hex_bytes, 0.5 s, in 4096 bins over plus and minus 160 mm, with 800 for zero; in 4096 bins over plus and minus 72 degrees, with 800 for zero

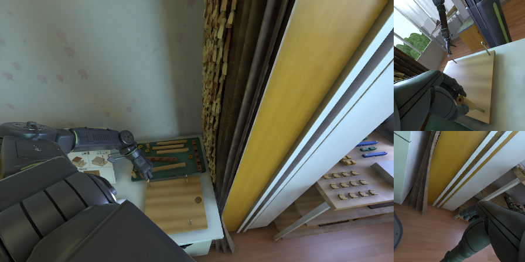R 312 862 -93, -3 100 -9, 31 10 94, 81, tips 13 -10 103, 18 89 104, 3 90 105, -11 90 102, -24 88 86. L -235 655 363, 2 100 0, -79 2 61, 10, tips 12 -28 104, 20 -51 105, 5 -49 105, -9 -36 47, -18 -35 43. Base. Head 35 45. Camera 1517, 0 70 71, 100 0 0

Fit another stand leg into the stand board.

800800800800800800000800800800800800800800800800800800800800800800802800A46800800800FFF800800800800800800800800800800800800800800800800800800800800
